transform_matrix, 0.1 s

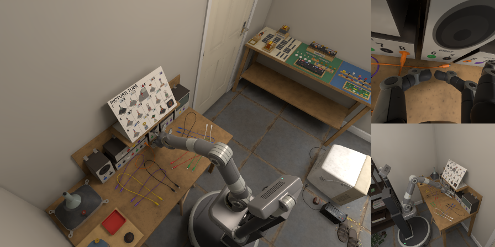R 757 0 63, 64 -16 -76, 0 -98 21, 5, tips 0 -15 158, 30 122 160, 0 13 160, -30 125 157. Camera 117 593 1460, 33 -49 -81, -77 -63 7
matrix: 0.772 0.005 0.636 0.757 0.136 -0.978 -0.158 0.000 0.621 0.209 -0.755 0.063; gripper: 0.005; thumb: 0.000 -0.015 0.158; index: 0.030 0.122 0.160; middle: 0.000 0.013 0.160; ring: -0.030 0.125 0.157

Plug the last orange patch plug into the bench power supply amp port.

matrix: 0.772 0.005 0.636 0.759 0.136 -0.978 -0.158 -0.001 0.621 0.209 -0.755 0.062; gripper: 0.006; thumb: 0.000 -0.016 0.158; index: 0.030 0.125 0.156; ring: -0.030 0.124 0.157
